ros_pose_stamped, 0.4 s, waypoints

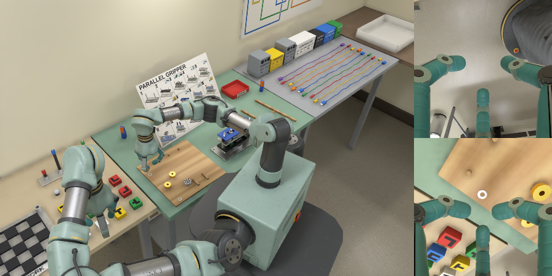R 541 -71 67, -1 0 -100, -100 9 0, 27, tips 0 -24 133, 18 10 132, -18 10 133. L 354 322 298, 0 0 -100, 0 -100 0, 50, tips 0 33 147, 29 -16 147, -29 -17 146. Base. Camera -174 647 1130, 39 -63 -67, -84 -55 3
right_pose: {position: {x: 0.5414, y: -0.0705, z: 0.0667}, orientation: {x: 0.675, y: -0.738, z: -0.001, w: 0.002}}
right_gripper: {position: 0.0274}
right_thumb: {thumb_x: 0.0000, thumb_y: -0.0244, thumb_z: 0.1328}
right_index: {index_x: 0.0178, index_y: 0.0100, index_z: 0.1324}
right_middle: {middle_x: -0.0177, middle_y: 0.0099, middle_z: 0.1327}
left_pose: {position: {x: 0.3535, y: 0.3225, z: 0.2978}, orientation: {x: 1.000, y: 0.001, z: -0.001, w: 0.000}}
left_gripper: {position: 0.0501}
left_thumb: {thumb_x: 0.0000, thumb_y: 0.0332, thumb_z: 0.1468}
left_index: {index_x: 0.0286, index_y: -0.0163, index_z: 0.1466}
left_middle: {middle_x: -0.0287, middle_y: -0.0165, middle_z: 0.1461}
base: {forward: 0.0000, left: 0.0000, turn_left: 0.000}

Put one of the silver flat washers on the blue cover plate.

right_pose: {position: {x: 0.5431, y: -0.0703, z: 0.0467}, orientation: {x: 0.676, y: -0.737, z: -0.001, w: -0.001}}
right_gripper: {position: 0.0222}
right_thumb: {thumb_x: 0.0000, thumb_y: -0.0209, thumb_z: 0.1318}
right_index: {index_x: 0.0156, index_y: 0.0090, index_z: 0.1313}
right_middle: {middle_x: -0.0152, middle_y: 0.0089, middle_z: 0.1317}
left_pose: {position: {x: 0.3536, y: 0.3223, z: 0.2979}, orientation: {x: 1.000, y: 0.000, z: -0.001, w: 0.000}}
left_gripper: {position: 0.0505}
left_thumb: {thumb_x: 0.0000, thumb_y: 0.0334, thumb_z: 0.1469}
left_index: {index_x: 0.0289, index_y: -0.0164, index_z: 0.1467}
left_middle: {middle_x: -0.0287, middle_y: -0.0166, middle_z: 0.1460}
base: {forward: 0.0000, left: -0.0001, turn_left: 0.000}
